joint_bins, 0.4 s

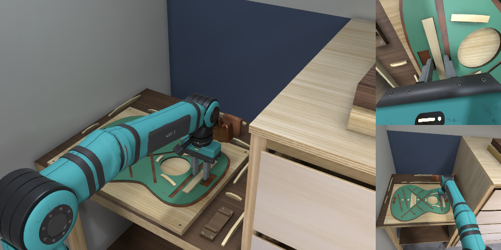R joints 19 2 102 0 76 1, 637 -202 13, 0 0 -100, 35 94 0, 27. Camera -284 -397 822, 80 20 -56, 23 -97 -2

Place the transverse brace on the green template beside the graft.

121 148 94 128 142 187 62
